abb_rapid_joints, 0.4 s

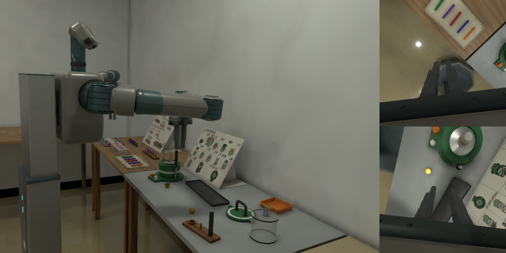R joints 86 27 -86 108 -94 93 -15, 557 -72 982, 1 0 -100, 99 10 1, 33. L joints 107 84 -93 132 101 -99 -89, 392 436 1077, 0 0 -100, 67 -74 0, 16. Torso joints 740. Base. Camera -354 -1345 1348, 60 78 -16, 80 -60 4
T_ROB_R: MoveAbsJ [85.5,26.7,-86.0,108.0,-93.7,92.6,-14.8], vmax, fine, tool0;
T_ROB_R: g_MoveTo 32.9;
T_ROB_L: MoveAbsJ [107.4,83.7,-93.1,131.6,100.9,-99.3,-89.3], vmax, fine, tool0;
T_ROB_L: g_MoveTo 16.3;
Set_torso [740.0];
Set_base [0.0,0.0,0.0];

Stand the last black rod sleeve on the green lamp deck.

T_ROB_R: MoveAbsJ [84.3,42.1,-86.8,120.3,-94.1,91.3,-17.8], vmax, fine, tool0;
T_ROB_L: MoveAbsJ [107.2,83.8,-93.3,131.6,100.6,-99.2,-89.4], vmax, fine, tool0;
Set_torso [741.3];
